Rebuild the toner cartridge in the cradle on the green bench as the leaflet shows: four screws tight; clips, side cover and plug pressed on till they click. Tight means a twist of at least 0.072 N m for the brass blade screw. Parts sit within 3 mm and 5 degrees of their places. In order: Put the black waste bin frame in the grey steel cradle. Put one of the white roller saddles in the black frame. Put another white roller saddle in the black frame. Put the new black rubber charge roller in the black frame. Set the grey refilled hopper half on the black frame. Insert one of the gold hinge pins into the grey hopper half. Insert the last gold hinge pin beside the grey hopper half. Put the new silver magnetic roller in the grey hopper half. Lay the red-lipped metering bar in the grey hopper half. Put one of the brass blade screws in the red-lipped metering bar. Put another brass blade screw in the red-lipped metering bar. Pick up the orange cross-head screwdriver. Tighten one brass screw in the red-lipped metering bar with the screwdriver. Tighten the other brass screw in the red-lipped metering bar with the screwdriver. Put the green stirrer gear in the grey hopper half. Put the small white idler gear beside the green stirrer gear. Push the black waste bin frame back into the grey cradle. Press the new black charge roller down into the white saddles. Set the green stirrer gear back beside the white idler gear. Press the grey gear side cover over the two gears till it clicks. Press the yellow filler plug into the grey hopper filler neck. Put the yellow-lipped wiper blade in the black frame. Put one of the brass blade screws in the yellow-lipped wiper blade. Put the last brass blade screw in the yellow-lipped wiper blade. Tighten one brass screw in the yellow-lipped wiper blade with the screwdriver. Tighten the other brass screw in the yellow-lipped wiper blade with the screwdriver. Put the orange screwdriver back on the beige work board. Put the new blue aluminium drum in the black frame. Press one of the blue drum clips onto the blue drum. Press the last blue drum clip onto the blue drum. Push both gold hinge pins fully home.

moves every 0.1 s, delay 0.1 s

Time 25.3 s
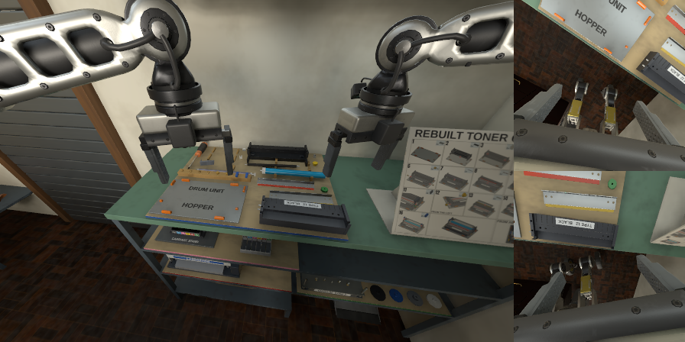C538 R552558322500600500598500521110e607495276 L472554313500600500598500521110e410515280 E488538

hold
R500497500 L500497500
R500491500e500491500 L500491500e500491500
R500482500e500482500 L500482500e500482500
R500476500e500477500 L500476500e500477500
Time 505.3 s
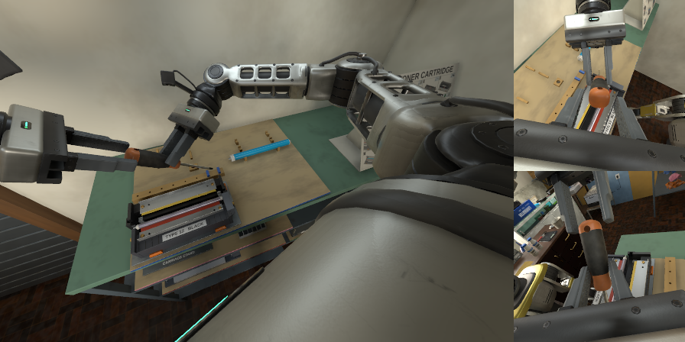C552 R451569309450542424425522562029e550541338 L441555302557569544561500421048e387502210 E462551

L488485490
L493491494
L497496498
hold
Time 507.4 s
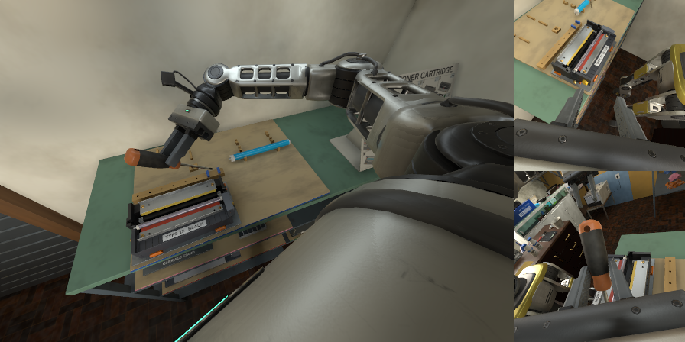C552 R451569309450542424425522562029e550541338 L410569254556571543561500421048e391527159 E462551

hold
B500500505
B500500518
L499500499 B500500536
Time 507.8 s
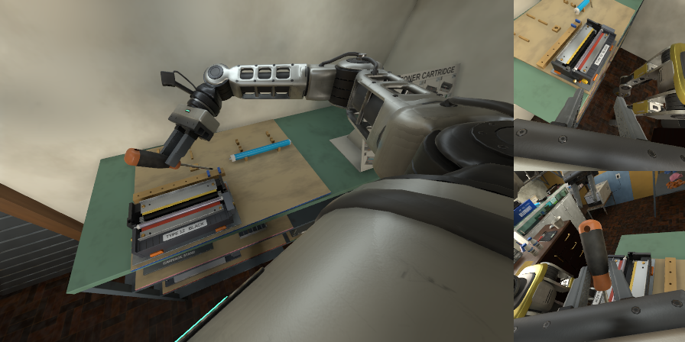C552 R451569309450542424425522562029e550541338 L410569254555571543561500421048e391527159 E462551

B500500552
R499500499 B500500560
L500499499 B500500561
B500500554
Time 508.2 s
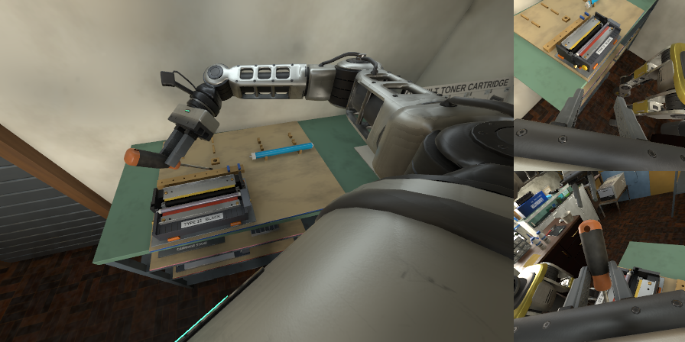C552 R451569309450542424425522562029e550541338 L409569253555571543561500421048e391527159 E462551

B500500540
L501500501 B500500521
hold
R501499501
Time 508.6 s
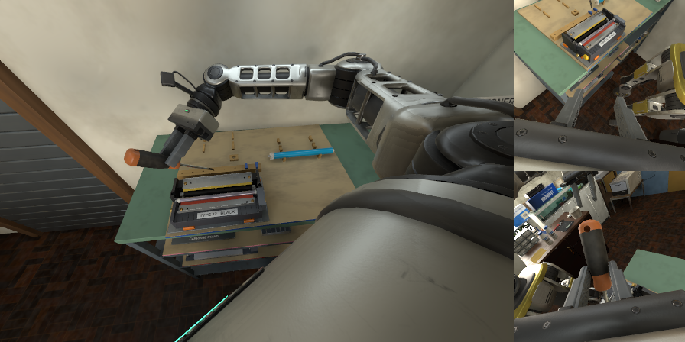C552 R451570309450542424425522562029e550541338 L409569254555571543561500421048e391527159 E462551

L500500501
hold
R500500500
hold
hold
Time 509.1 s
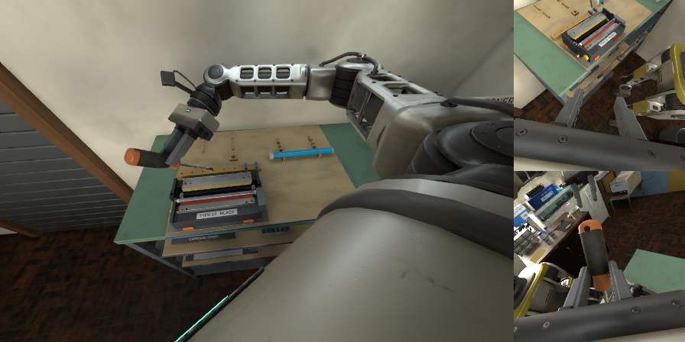C552 R451569309450542424425522562029e550541338 L409569254555571543561500421048e391527159 E462551

R498504506500504496500
R495508513501509490500
R492514522501514483500
R490519530501519478500
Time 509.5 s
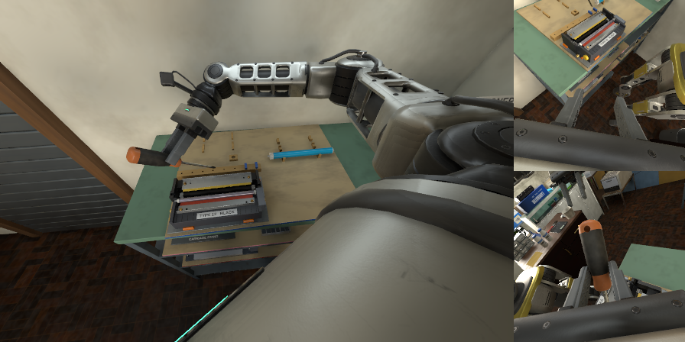C552 R449573315448550431436531571029e549539339 L409569254555571543561500421048e391527159 E462551

R488523536501525475500
R487525539502528475500e486480502
R487525541502530476500e481478502
R487524541502532477500
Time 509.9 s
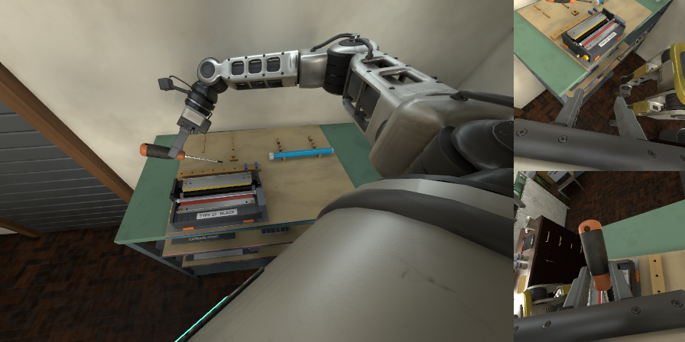C552 R444583331447570453483545588029e542532340 L409569254555571543561500421048e391527159 E462551

R488524541502534479500
R488523542503535482500
R489524542503536484500
R489523541503537486500e468487494
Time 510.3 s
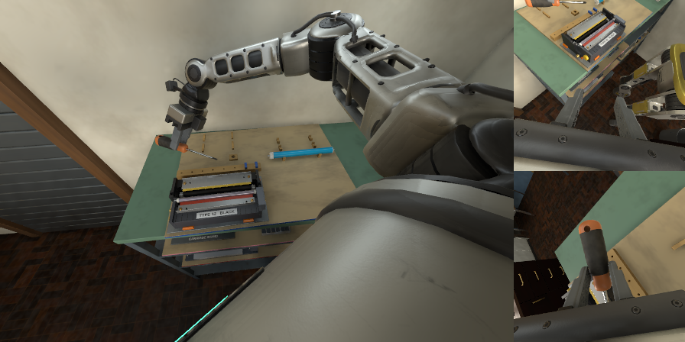C552 R439593349452586482540539583029e532525339 L409568254555571543561500421048e391527159 E462551

R489522541504538489500e464488492
R489522541506538491500e463494489
R489522542507538494500e463508489
R489522541507538496500e466519487
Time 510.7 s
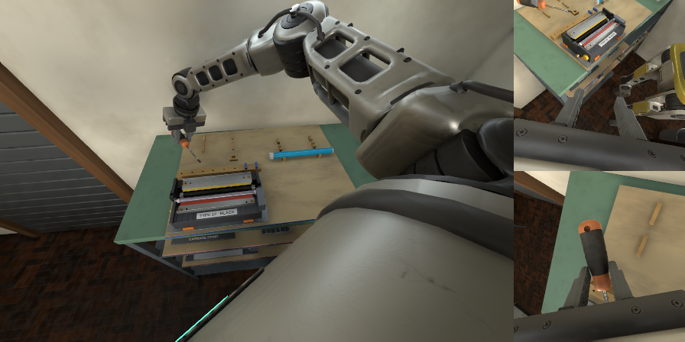C552 R434603367463592513583526550029e516524335 L409569254555571543561500421048e391527159 E462551

R491525536506534498500e466528485 Le499500500
R492529529506528499500e467533481
R496528516504518499500e476531484
R499523505502508500500
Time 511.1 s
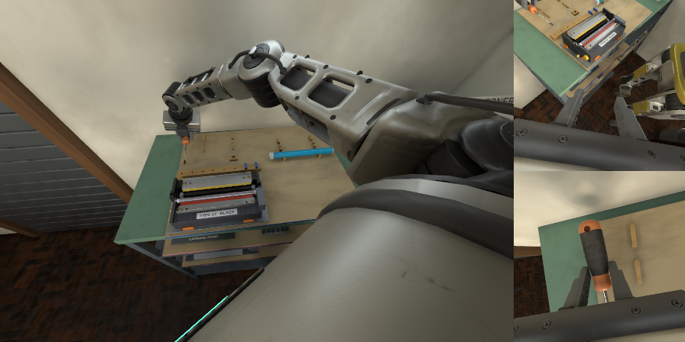C552 R431614379475591533597521515029e503537328 L409569254555571543561500421048e391527159 E462551

R500513501
R500505500
hold
hold
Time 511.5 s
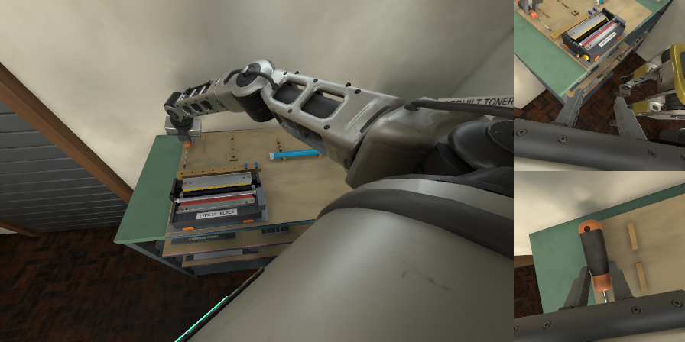C552 R431617379475591534597521513029e502540327 L409569254555571543561500421048e391527159 E462551

hold
R501503500
R500505500
R500506499
R500506499
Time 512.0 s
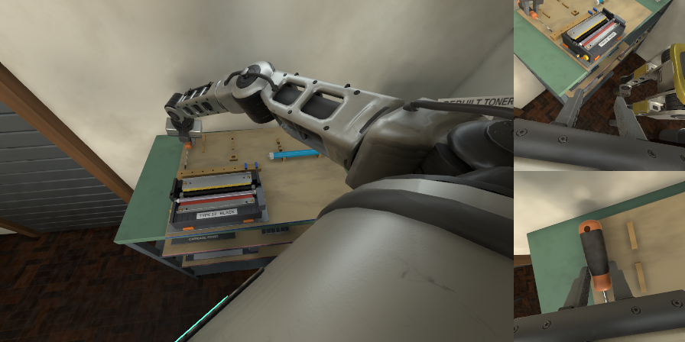C552 R431618379475591534597521513029e502541326 L409569254555571543561500421048e391527159 E462551

R500506500
R500503500
R500502500
hold
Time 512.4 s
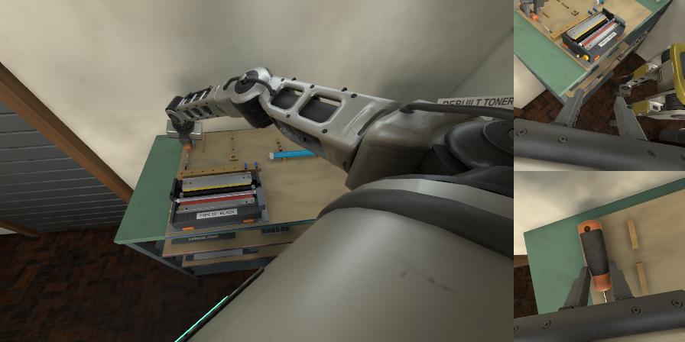C552 R431620379475591534597522513029e501543326 L409569254555571543561500421048e391527159 E462551

hold
R500502500500500500510
hold
hold
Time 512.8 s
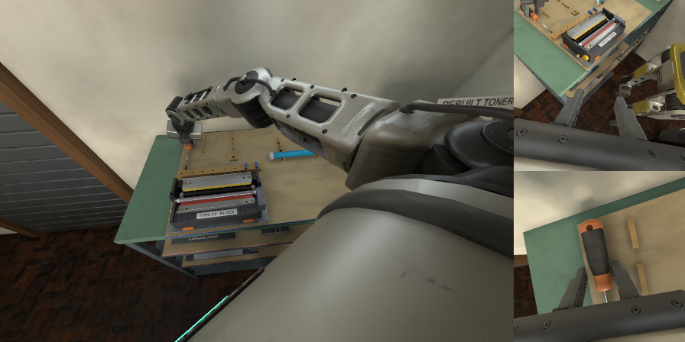C552 R431621379475591534597521513039e501543325 L409569254555571543561500421048e391527159 E462551

hold
hold
hold
R502491498
R505481497500499499500
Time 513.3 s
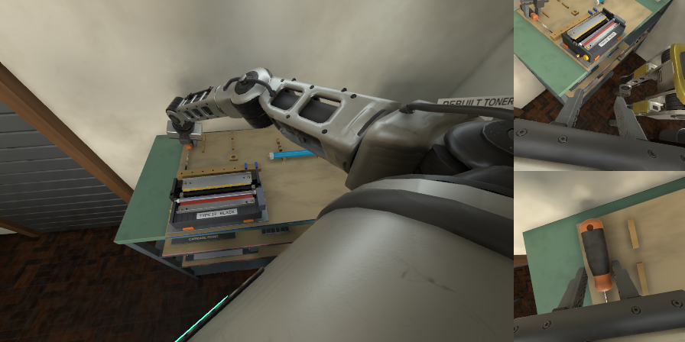C552 R431619379475591534597521513039e502541326 L409569254555571543561500421048e391527159 E462551

R515476496500496497500
R528480494500492495494
R544487494499486493500
R556495494499481491500
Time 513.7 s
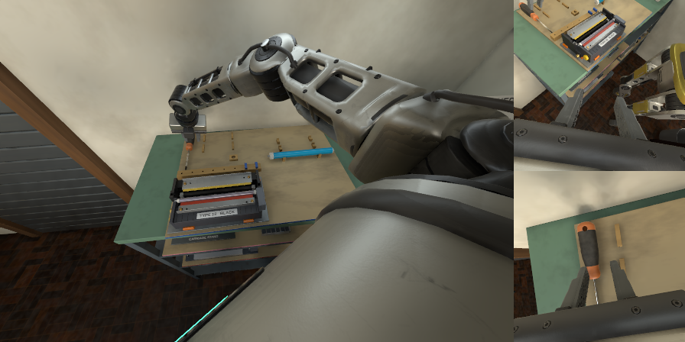C552 R442611377477592531596515525033e515530334 L409569254556571543561500421048e391527159 E462551

R562498495499479491500e559490517
R562499495499478491500e558491511
R562499495499478491500
R562499494498478491500e556496501
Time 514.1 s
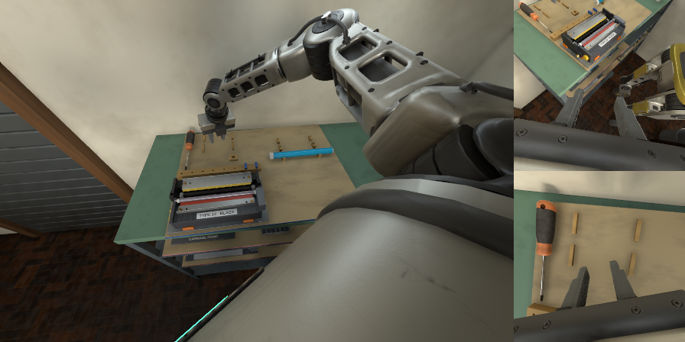C552 R468610375481595524584503554033e539525339 L409569254556571543561500421048e391527159 E462551

R563499494498478491500e557501497
R563499495499478491500e554500493
R562498495499478491500
R562499495498478492500
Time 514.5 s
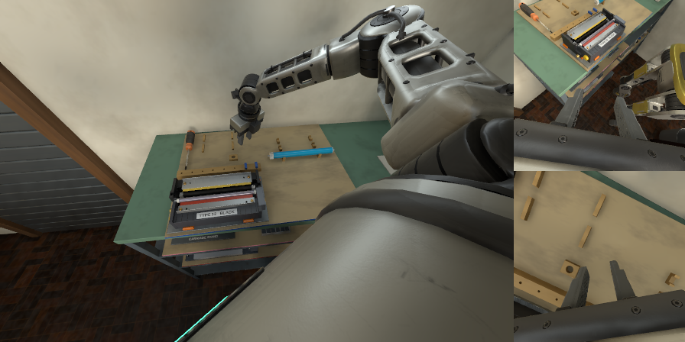C552 R495609372486597518563495578033e563524337 L409569254555571543561500421048e391527159 E462551

R562499495497477493500e548508483
R563499495497477493500
R563499494497478493500
R561498494497478494500
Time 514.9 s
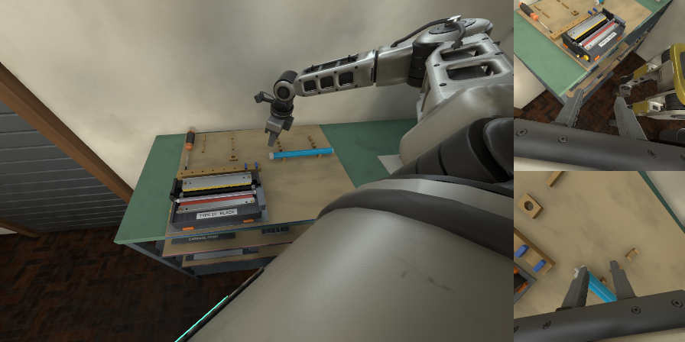C552 R522609370491599510533493594033e583527328 L409569254555571543561500421048e391527159 E462551

R561498495496478494500
R561498496496478494500
R557498496497479495500
R551499496497481496500
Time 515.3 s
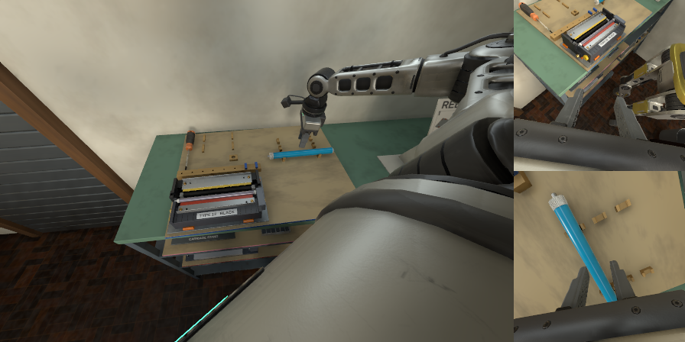C552 R547608368497600503502497600033e597530317 L409569254555571543561500421048e391527159 E462551

R538499497497486497500
R524499498498491498500
R512500499499495498500
hold
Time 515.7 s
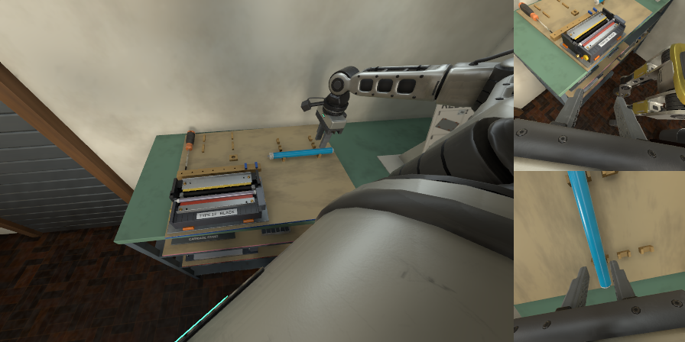C552 R559607367500600500486500599033e601531312 L409569254555571543561500421048e391527159 E462551

hold
hold
R494506499
R487513498
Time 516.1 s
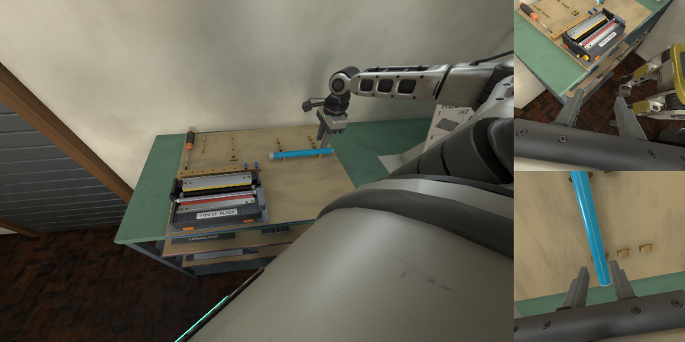C552 R558608367500600500486500599033e600531313 L409569254555571543561500421048e391527159 E462551

R482518498500501500500
R482519498
R486517498
R491514499
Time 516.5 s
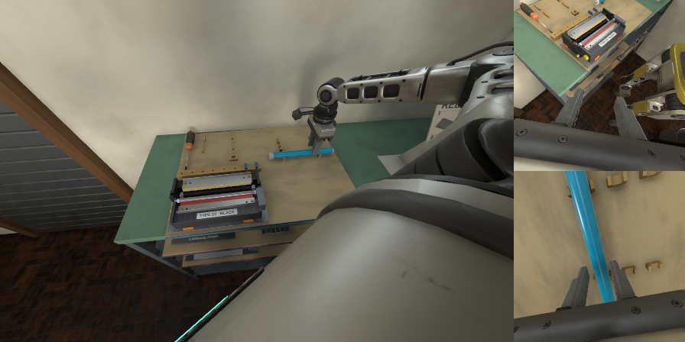C552 R552616366501600500487500599033e596531318 L409569254555571543561500421048e391527159 E462551

R496508500
hold
hold
R500500500500500500467
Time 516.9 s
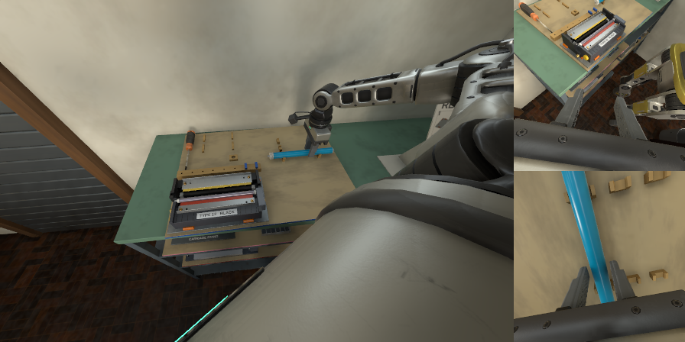C552 R550618366500600500487500599033e595531319 L409569254555571543561500421048e391527159 E462551

hold
R500500500
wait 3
R500490500
R498480499
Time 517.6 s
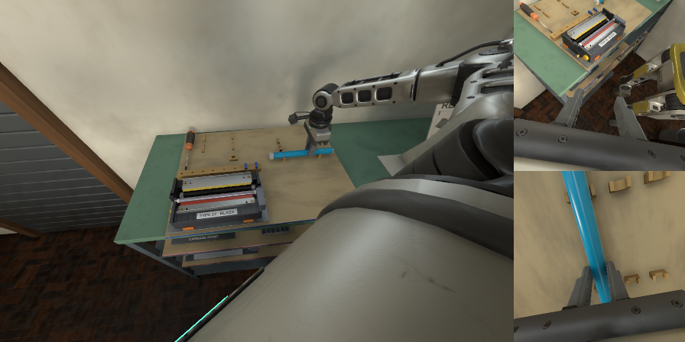C552 R551618366500600500487501599022e595531318 L409569254555571543561500421048e391527159 E462551

R489470493
R477466485498500500500
R465466477496500499500
R457470472495500498500
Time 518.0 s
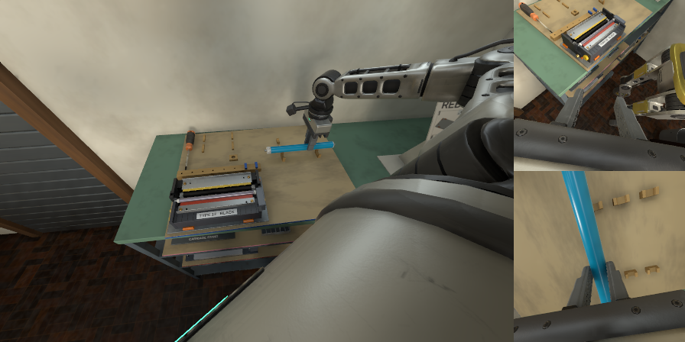C552 R544605362500600498487502599022e596530318 L409569254555571543561500421048e391527159 E462551

R450481468496499498500
R447492466496499498500e469490524
R446498464495500498500
R446499465495500498500
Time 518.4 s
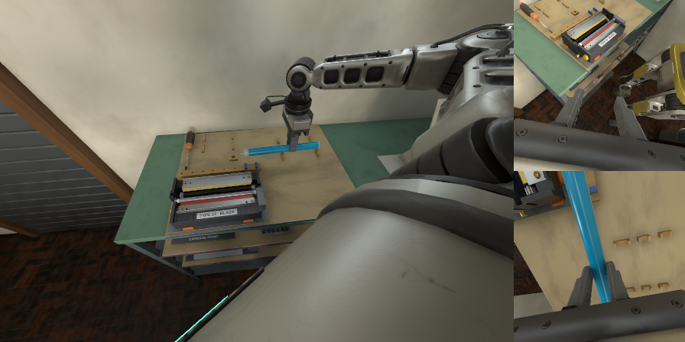C552 R522598348504600492487508599022e583526328 L409569254555571543561500421048e391527159 E462551

R447500464495500499500
R446500465496500499500
R446500465496500499500e446494518
R446500466496500499500e443495514
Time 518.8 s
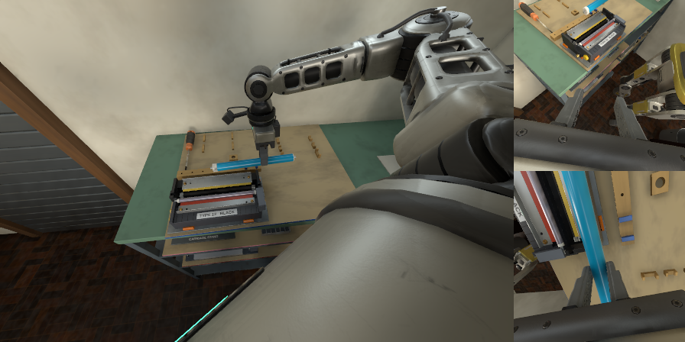C552 R499598332507599486487515598022e562524337 L409569254555571543561500421048e391527159 E462551

R450501468496500499500e446499509
R457505471496500499500e452504505
R473511482e468506502 Le500499500
R488516493499501500500
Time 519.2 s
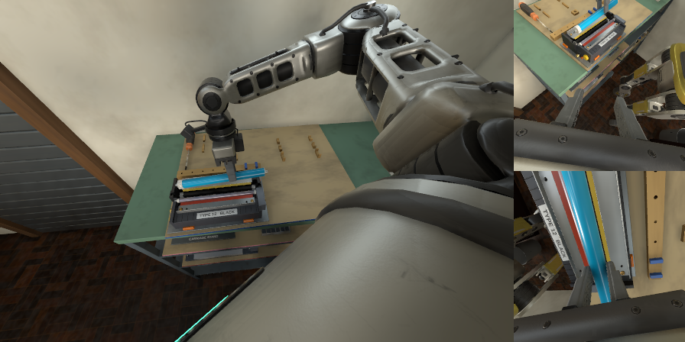C552 R480600319510598480487521597022e542526340 L410570254555571543561500421048e391528159 E462551

R498512499
R500503501
hold
hold
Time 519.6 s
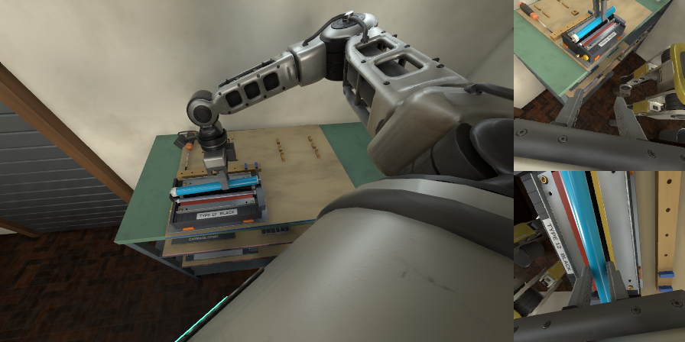C552 R478604318509598480488521597022e541527340 L409569254555571543561500421048e391527159 E462551

hold
R500501500
R499502500
R499504500
R500505500
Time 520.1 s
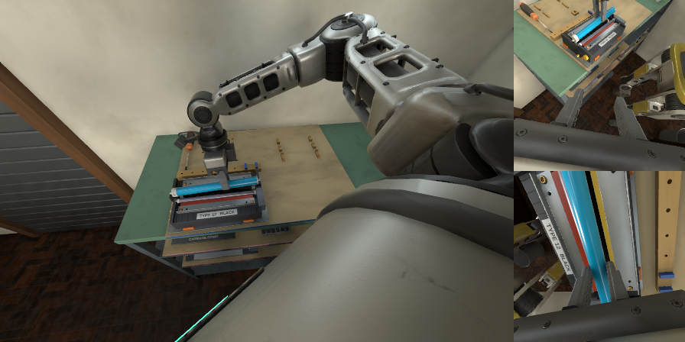C552 R478604318509598480488521597022e540527340 L409569254555571543561500421048e391527159 E462551

R501505500
R500505501
R499504501
R498502500
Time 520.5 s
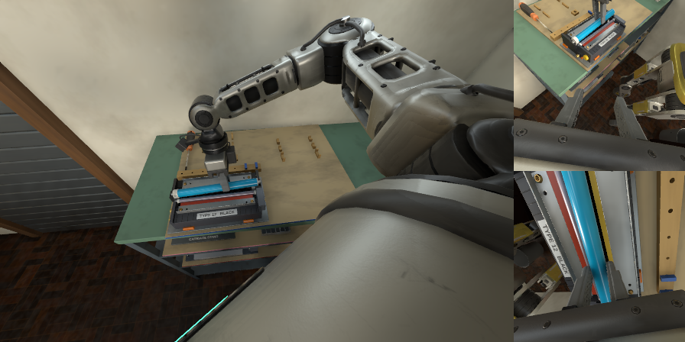C552 R478607319509598480488521597022e540528340 L409569254555571543561500421048e391527159 E462551

R498502500500500501500
R499503500500500502500
R499504500500500503500
R499505500500500503500
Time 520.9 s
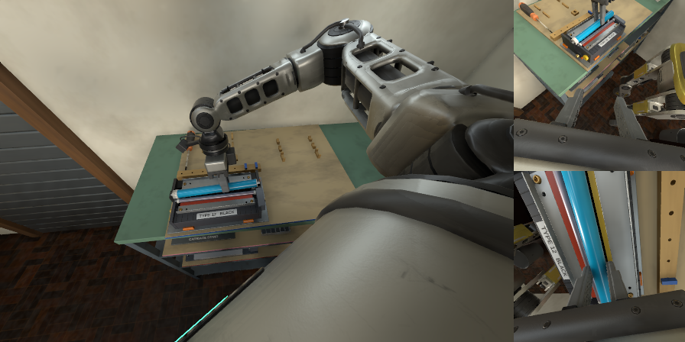C552 R478608319507598480487521597022e541529340 L409569254555571543561500421048e391527159 E462551

R499504499500500503500
R499504499500501503500
R500504500
hold
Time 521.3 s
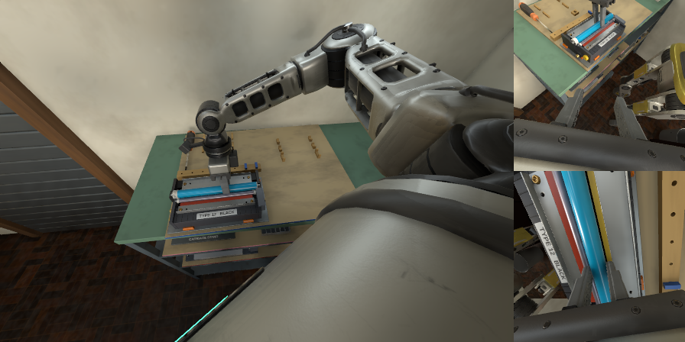C552 R478610318503598480487520597022e543530340 L409569254555571543561500421048e391527159 E462551

R500501500
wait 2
R500501500500500500510
R500500500500500500507
R500500500
